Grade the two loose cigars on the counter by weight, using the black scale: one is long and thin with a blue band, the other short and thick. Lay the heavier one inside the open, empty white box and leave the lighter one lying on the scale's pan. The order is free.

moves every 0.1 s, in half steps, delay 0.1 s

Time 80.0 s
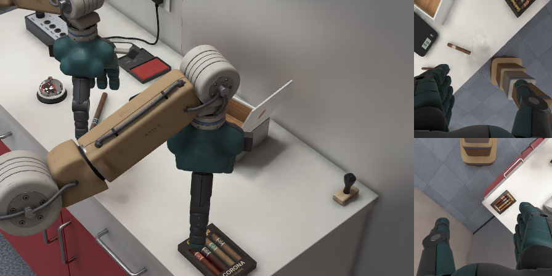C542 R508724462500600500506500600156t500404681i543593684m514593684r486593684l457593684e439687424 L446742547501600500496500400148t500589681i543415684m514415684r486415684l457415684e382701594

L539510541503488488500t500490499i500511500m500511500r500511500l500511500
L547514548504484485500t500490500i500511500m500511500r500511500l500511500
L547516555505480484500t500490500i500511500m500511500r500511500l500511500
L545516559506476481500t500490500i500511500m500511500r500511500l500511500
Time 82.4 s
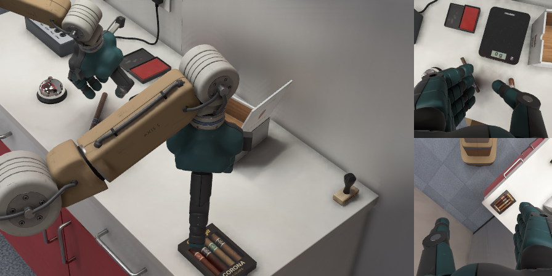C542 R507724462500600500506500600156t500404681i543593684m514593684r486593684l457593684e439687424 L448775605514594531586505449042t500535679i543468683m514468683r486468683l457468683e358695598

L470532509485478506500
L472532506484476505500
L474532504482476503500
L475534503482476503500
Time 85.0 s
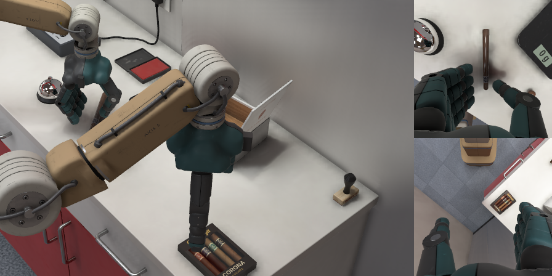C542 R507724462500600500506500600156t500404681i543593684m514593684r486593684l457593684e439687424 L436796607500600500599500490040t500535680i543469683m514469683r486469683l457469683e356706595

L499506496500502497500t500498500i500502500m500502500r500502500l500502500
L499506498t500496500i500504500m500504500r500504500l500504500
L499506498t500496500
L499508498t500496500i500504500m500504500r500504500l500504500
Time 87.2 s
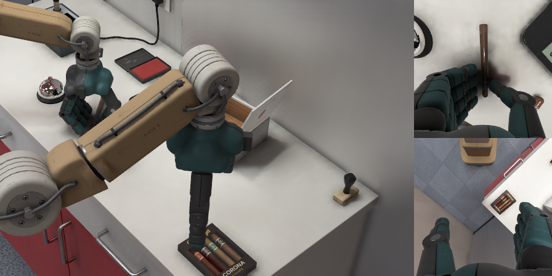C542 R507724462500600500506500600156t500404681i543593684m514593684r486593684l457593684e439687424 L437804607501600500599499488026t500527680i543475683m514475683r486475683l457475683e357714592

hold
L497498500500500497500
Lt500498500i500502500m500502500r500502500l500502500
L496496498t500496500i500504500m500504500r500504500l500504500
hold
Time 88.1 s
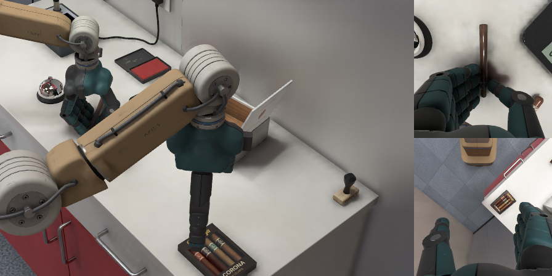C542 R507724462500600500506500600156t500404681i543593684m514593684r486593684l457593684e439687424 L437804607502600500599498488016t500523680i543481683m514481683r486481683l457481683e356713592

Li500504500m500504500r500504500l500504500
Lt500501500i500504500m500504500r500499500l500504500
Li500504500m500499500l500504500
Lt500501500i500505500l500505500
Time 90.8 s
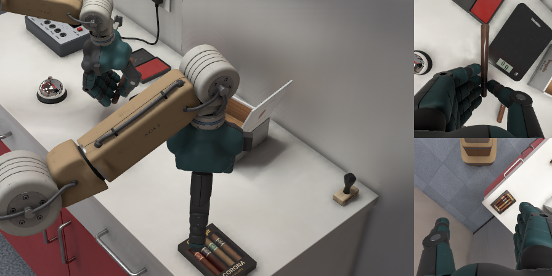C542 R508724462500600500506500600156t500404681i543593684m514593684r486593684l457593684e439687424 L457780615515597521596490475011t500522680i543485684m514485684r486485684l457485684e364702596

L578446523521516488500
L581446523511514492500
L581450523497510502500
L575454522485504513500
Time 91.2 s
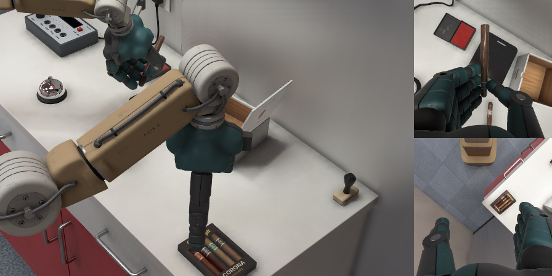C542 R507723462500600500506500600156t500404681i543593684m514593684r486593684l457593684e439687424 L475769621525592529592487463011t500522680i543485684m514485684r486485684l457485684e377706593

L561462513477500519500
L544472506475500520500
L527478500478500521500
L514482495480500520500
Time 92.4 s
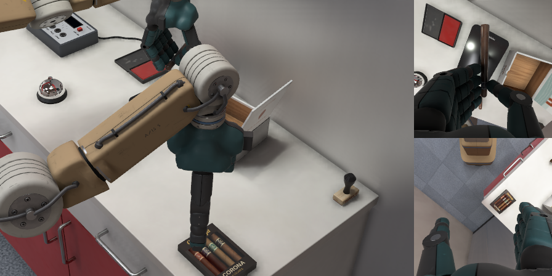C542 R508723462500600500506500600156t500404681i543593684m514593684r486593684l457593684e439688424 L490761623501600501593500463011t500522680i543485684m514485684r486485684l457485684e418697577

R493512493e504488505 L491510494e525498484
R492526496e504504505 L491522491e521518488
R493540497e502516506 L491536491e519530489
R493548497e502522506 L491544494e522530486
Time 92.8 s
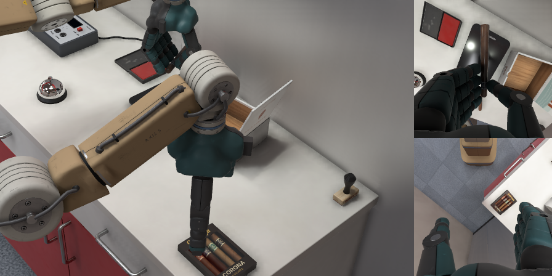C542 R508728462499600500506500600156t500404681i543593684m514593684r486593684l457593684e439693424 L490766623500600501593500463011t500522680i543485684m514485684r486485684l457485684e418703577

R493548497e502524506 L491544494e522530486
R495544496e502522506 L491540491e521530488
R495536496e504516505 L491532491e521528488
R495534496e504514505 L490532493e519526489
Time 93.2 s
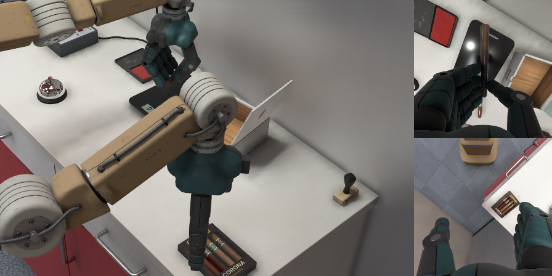C542 R508738462499600500506500600156t500404681i543593684m514593684r486593684l457593684e439701424 L490775624500600501593500463011t500522680i543485684m514485684r486485684l457485684e418710576

R495532496e504512505 L491530494e521524488
R495534496e504514505 L491532494e521526488
R495536496500500500500e504514505 L493532493e519528489
R493538497e504516505 L493534493e519530489
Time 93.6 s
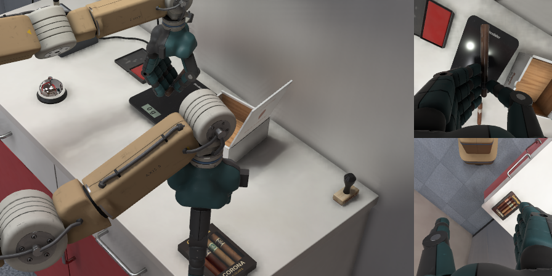C542 R508747462499600500506500600156t500404681i543593684m514593684r486593684l457593684e439711424 L490784623500600501593500463011t500522680i543485684m514485684r486485684l457485684e418720577

R493540497e504520505 L491534494e519530489
R492540496e504520505 L491534494e519530489
R494536495e504518505 L491530494e517528490
R495528496e506510505 L493522493e516526491
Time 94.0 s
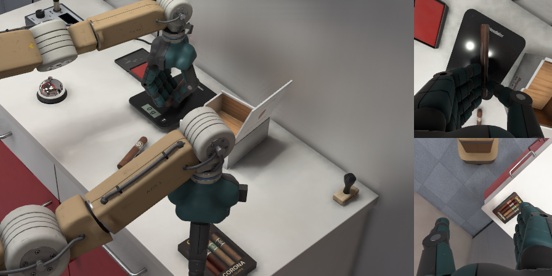C542 R508756462499600500506500600156t500404681i543593684m514593684r486593684l457593684e439720424 L490793623500600501593500463011t500522680i543485684m514485684r486485684l457485684e418729577

R493514497e506496505 L491508494e517514493
L491498494
hold
R491498494
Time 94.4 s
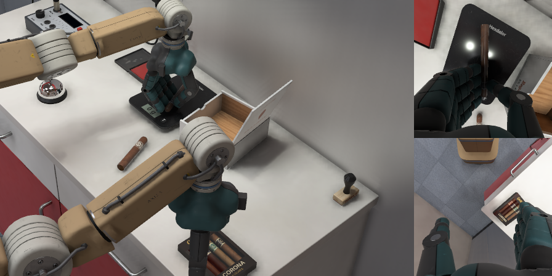C542 R508759462500600500506500600156t500404681i543593684m514593684r486593684l457593684e439723424 L489796623500600501593500463011t500522680i543485684m514485684r486485684l457485684e418733577

hold
hold
L493500493
L491506491499500498500
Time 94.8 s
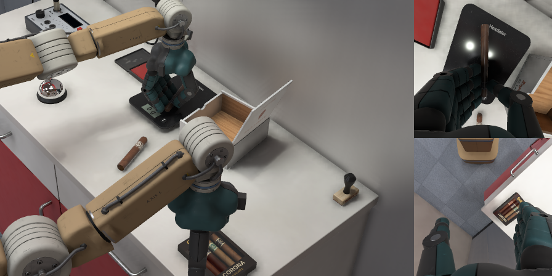C542 R508759462499600500506500600156t500404681i543593684m514593684r486593684l457593684e439723424 L489796623500600501593500463011t500522680i543485684m514485684r486485684l457485684e418732577

L491510491
L493508493
L494504492500500500500
Lt500494498
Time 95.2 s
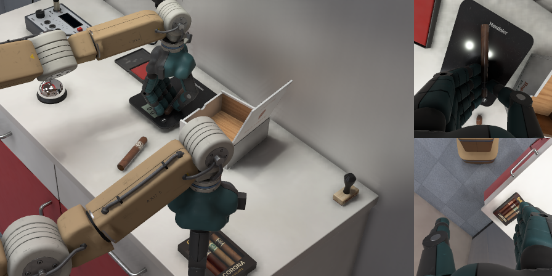C542 R508759462500600500506500600156t500404681i543593684m514593684r486593684l457593684e439723424 L489799623501600500593500463011t500522680i543485684m514485684r486485684l457485684e418733577

Lt500497499i500501499m500502499r500502499l500501499
L491496494t500501500i500499500m500499500r500499500l500499500
L491494494
Lt500502500i500498500m500498500r500498500l500498500
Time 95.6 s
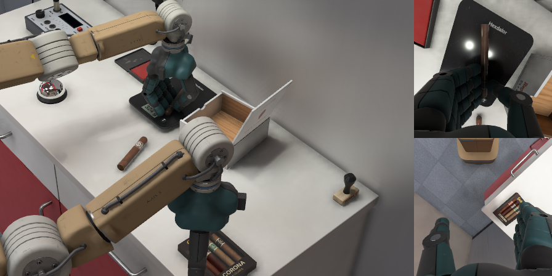C542 R508759462499600500506500600156t500404681i543593684m514593684r486593684l457593684e439723424 L490799623500600500593500463012t500523680i543484684m514484684r486484684l457484684e418733577

R493498497501500502500 L491492494t500502500i500498500m500498500r500498500l500498500
Lt500504500i500496500m500496500r500496500l500496500
Lt500508500i500490500m500490500r500490500l500490500
Lt500506500
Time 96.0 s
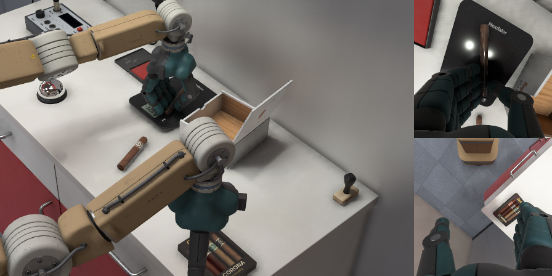C542 R508759462498600500506500600156t500404681i543593684m514593684r486593684l457593684e439722424 L490798623500600500593500463016t500524680i543482684m514482684r486482684l457482684e418733577

Lt500503500i500494500m500494500r500494500l500494500
Lt500501500
L491494491
L489494491
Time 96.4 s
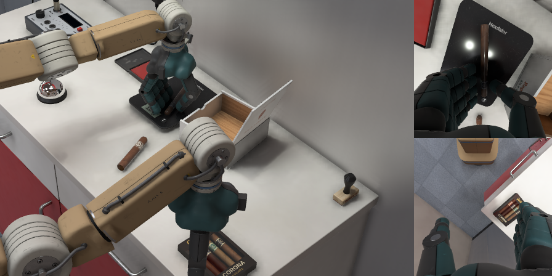C542 R508759462498600500506500600156t500404681i543593684m514593684r486593684l457593684e439722424 L489798623500600500593500463029t500529680i543474684m514474684r486474684l457474684e418733577

hold
R495496496
hold
hold
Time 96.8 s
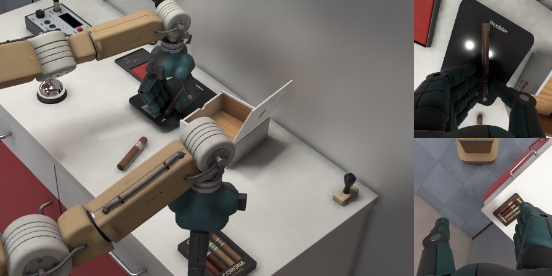C542 R508759462498600500506500600156t500404681i543593684m514593684r486593684l457593684e440722424 L489798623500600500593500463030t500529680i543474684m514474684r486474684l457474684e417734577

L495482489505500496500t500503500i500497500m500497500r500497500l500497500
L497468485510500493500t500506500i500494500m500494500r500494500l500494500
L494454482516502488500
L494446475519502486500
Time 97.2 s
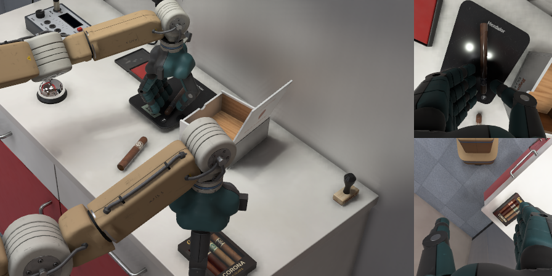C542 R508759462498600500506500600156t500404681i543593684m514593684r486593684l457593684e440722424 L489794621503600505593499463036t500532680i543470684m514470684r486470684l457470684e409737582

L493444466523504484500
L491444457525504480500
L486450451526506478500
L481460447528506480500
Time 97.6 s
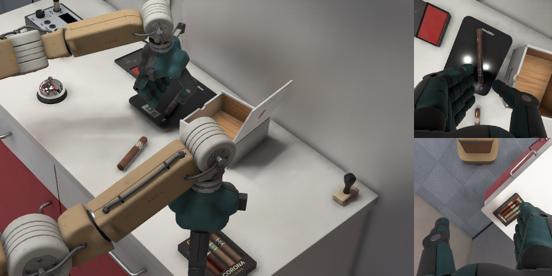C542 R508759462498600500506500600156t500404681i543593684m514593684r486593684l457593684e440722424 L488785615515597521591495460041t500535680i543468684m514468684r486468684l457468684e397739588

L475470434523506484500
L466476419513506488500
L456484411500504497500
L452494414486500508500
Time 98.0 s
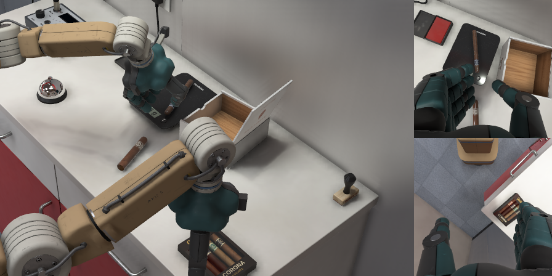C542 R508759462498600500506500600156t500404681i543593684m514593684r486593684l457593684e440722424 L482778598528589536588490454041t500535680i543468684m514468684r486468684l457468684e383738593

L453506421476498518500
L454514427471498521500
L455528434469500522500
L453540438468500523500
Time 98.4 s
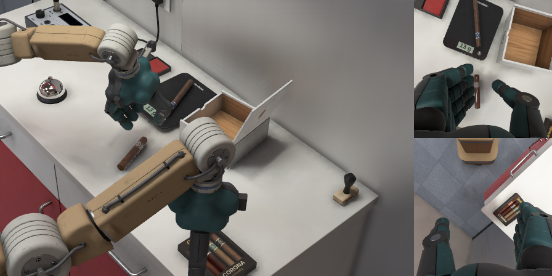C542 R508759462498600500506500600156t500404681i543593684m514593684r486593684l457593684e440722424 L472781581517596521590494456041t500535680i543468684m514468684r486468684l457468684e384739593

L454552447471498521500
L461556459477498516500
L470548475484500512500
L479532485490500507500
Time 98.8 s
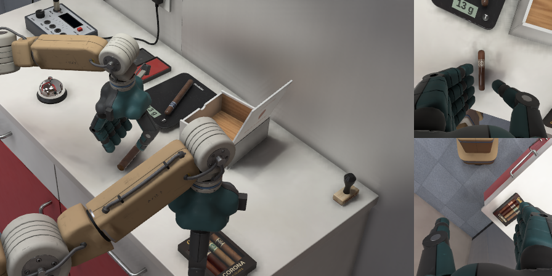C542 R508759462498600500506500600156t500404681i543593684m514593684r486593684l457593684e440722424 L463793571503600503590498457041t500535680i543468684m514468684r486468684l457468684e382745591

L487516492495500504500
L495504496
hold
hold
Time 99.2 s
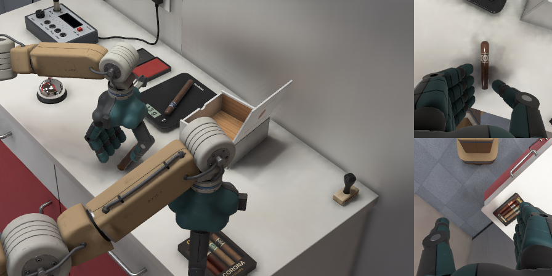C542 R508759462498600500506500600156t500404681i543593684m514593684r486593684l457593684e440722424 L461797570501600500590499457041t500535680i543468684m514468684r486468684l457468684e381747590

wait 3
L498496501
hold
L500496500
hold
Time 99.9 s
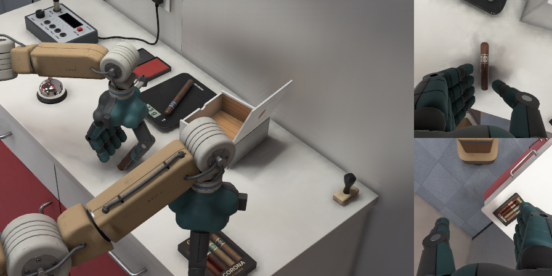C542 R508759462498600500506500600156t500404681i543593684m514593684r486593684l457593684e440722424 L461797570501600500590499457041t500535680i543468684m514468684r486468684l457468684e381747590

hold
L499508496499502498500t500497500i500503500m500503500r500503500l500503500
L501520494499504496500i500502499m500502499r500502499l500502499
L501524494t500498500i500503500m500503500r500503500l500503500
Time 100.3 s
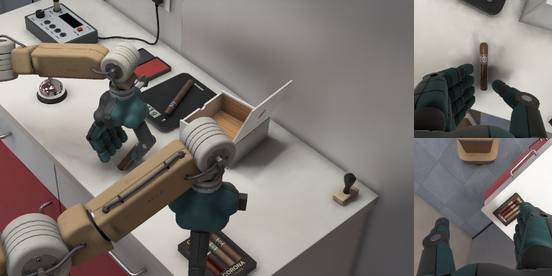C542 R508759462498600500506500600156t500404681i543593684m514593684r486593684l457593684e440722424 L462799570501600499590498456039t500534680i543469684m514469684r486469684l457469684e381749589

L499522496t500498500i500501500m500501500r500501500l500501500
L499514498t500496499i500502500m500502500r500502500l500502500
L496504498t500495500i500504500m500504500r500504500l500504500
Li500505500m500505500r500505500l500505500
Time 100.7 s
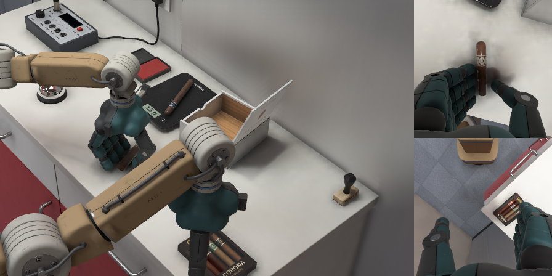C542 R508759462498600500506500600156t500404681i543593684m514593684r486593684l457593684e440722424 L463804570502600499590497456035t500532680i543471683m514471683r486471683l457471683e380752587

L497496500t500496500i500505500m500505500r500505500l500505500
Lt500496500i500505500m500505500r500505500l500505500
Lt500496500i500505500m500505500r500505500l500505500
Lt500496500i500505500m500505500r500505500l500505500
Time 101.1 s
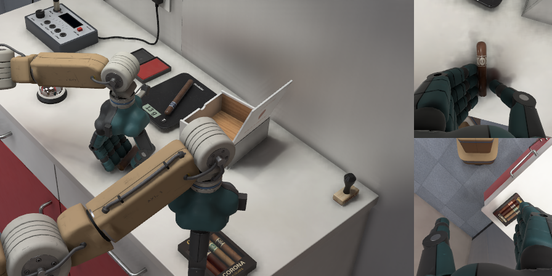C542 R508759462498600500506500600156t500404681i543593684m514593684r486593684l457593684e440722424 L463804570502600499590497456026t500528680i543476683m514476683r486476683l457476683e380752587

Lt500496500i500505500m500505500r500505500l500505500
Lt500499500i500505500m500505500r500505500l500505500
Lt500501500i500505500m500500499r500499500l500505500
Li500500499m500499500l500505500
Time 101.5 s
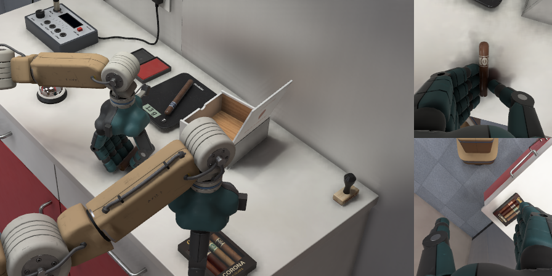C542 R508759462498600500506500600156t500404681i543593684m514593684r486593684l457593684e440722424 L463803570502600499590498456018t500526680i543482684m514482684r486482684l457482684e381752587

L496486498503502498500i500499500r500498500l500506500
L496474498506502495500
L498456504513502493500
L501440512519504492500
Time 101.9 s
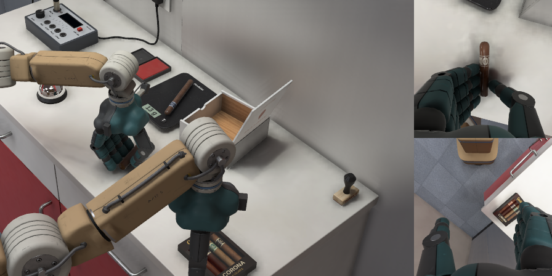C542 R508759462498600500506500600156t500404681i543593684m514593684r486593684l457593684e440722424 L463801570504600501589497455020t500527681i543482684m514482684r486482684l457482684e380751588

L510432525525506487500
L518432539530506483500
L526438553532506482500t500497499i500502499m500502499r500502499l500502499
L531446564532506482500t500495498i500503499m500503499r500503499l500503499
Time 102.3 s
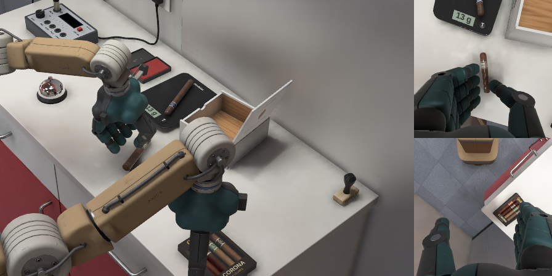C542 R508759462498600500506500600156t500404681i543593684m514593684r486593684l457593684e440722424 L466787577516596521587497450019t500527680i543482684m514482684r486482684l457482684e380741593

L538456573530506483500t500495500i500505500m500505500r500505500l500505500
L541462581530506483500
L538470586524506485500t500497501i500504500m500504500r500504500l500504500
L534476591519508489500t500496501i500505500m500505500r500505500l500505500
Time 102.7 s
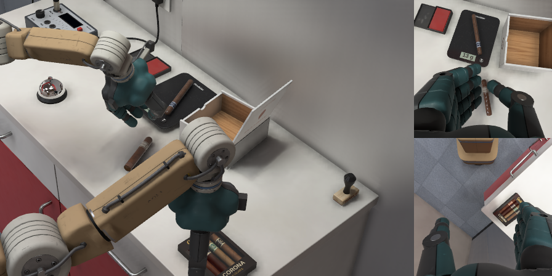C542 R508759462498600500506500600156t500404681i543593684m514593684r486593684l457593684e440722424 L476778594528587540584498446010t500523680i543486684m514486684r486486684l457486684e379736595

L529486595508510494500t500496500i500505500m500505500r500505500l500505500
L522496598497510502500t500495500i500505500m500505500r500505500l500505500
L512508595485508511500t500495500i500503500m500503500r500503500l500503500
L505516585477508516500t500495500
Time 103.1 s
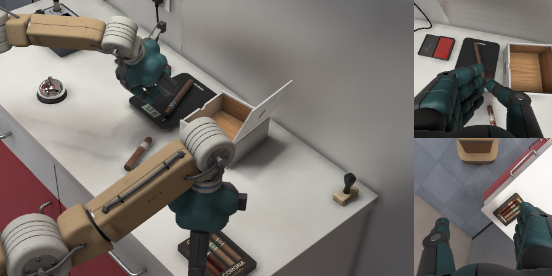C542 R508759462499600500506500600156t500404681i543593684m514593684r486593684l457593684e440722424 L483777615531586540580498440001t500519680i543492683m514492683r486492683l457492683e380729596

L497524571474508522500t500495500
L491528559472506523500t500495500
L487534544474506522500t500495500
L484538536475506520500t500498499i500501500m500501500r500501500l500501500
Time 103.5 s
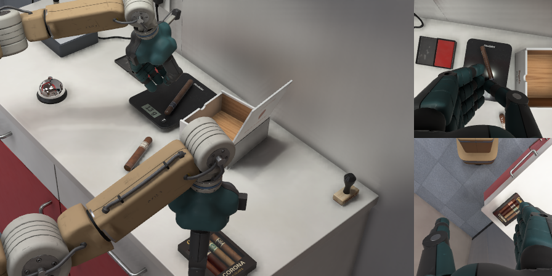C542 R508759462499600500506500600156t500404681i543593684m514593684r486593684l457593684e440722424 L483782630518596520577499437000t500514680i543493683m514493683r486493683l457493683e393732592

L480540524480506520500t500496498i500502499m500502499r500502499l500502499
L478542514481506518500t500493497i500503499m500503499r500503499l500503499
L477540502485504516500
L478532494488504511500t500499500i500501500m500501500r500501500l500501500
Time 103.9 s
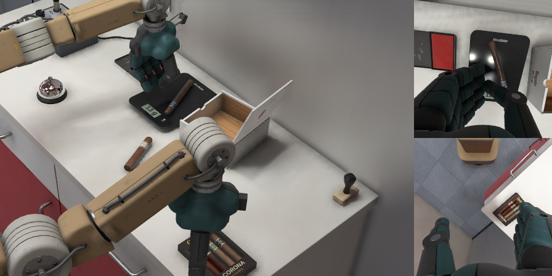C542 R508759462499600500506500600156t500404681i543593684m514593684r486593684l457593684e440722424 L480792637505600504575499433000t500511680i543494683m514494683r486494683l457494683e409730584

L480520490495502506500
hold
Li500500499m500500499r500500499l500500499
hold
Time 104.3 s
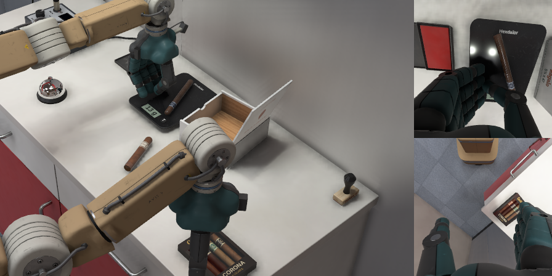C542 R508759462498600500506500600156t500404681i543593684m514593684r486593684l457593684e440722424 L478796637500600499574499432000t500512680i543494683m514493683r486493683l457494683e413729582

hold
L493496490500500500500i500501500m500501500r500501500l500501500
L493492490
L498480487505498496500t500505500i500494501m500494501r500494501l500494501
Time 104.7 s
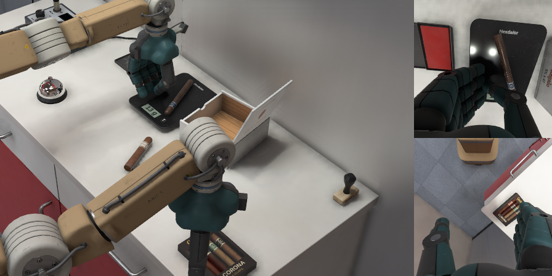C542 R508759462498600500506500600156t500404681i543593684m514593684r486593684l457593684e440722424 L478796637500600499574499432000t500512680i543493683m514493683r486493683l457493683e413728582

L502468482509498491500t500516501i500483501m500486501r500486501l500483501
L502456476513496488500t500521500i500477500m500481500r500481500l500477500
L506450471515496484500t500520500i500480499m500485499r500485499l500480499
L511446465519496482500i500487500m500487500r500487500l500487500
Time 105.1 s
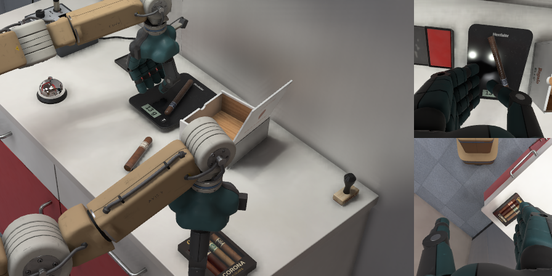C542 R508759462498600500506500600156t500404681i543593684m514593684r486593684l457593684e440722424 L480790633506600507575500434022t500525681i543477684m514477684r486477684l457477684e404732587

L511446457522494476500i500493500m500493500r500493500l500493500
L509448451526494474500
L504454450526494474500
L502460444525494477500
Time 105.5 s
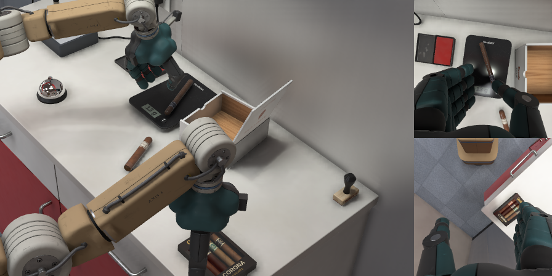C542 R508759462498600500506500600156t500404681i543593684m514593684r486593684l457593684e440722424 L483780624522594526577500437041t500535680i543468684m514468684r486468684l457468684e388731594

L497466431524492478500
L489474417515490484500
L478486408505490494500
L468500405492488506500
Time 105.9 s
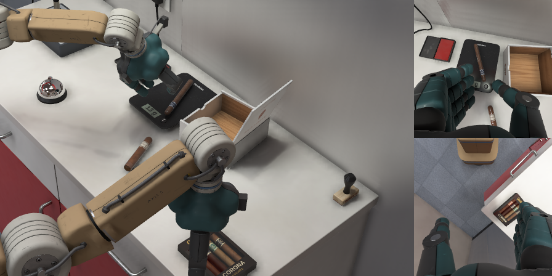C542 R508759462498600500506500600156t500404681i543593684m514593684r486593684l457593684e440722424 L481774606531585542582498443042t500535680i543468684m514468684r486468684l457468684e379730596

L464512405479488512500
L461522412473490517500
L461530419470490519500
L464536423467490519500
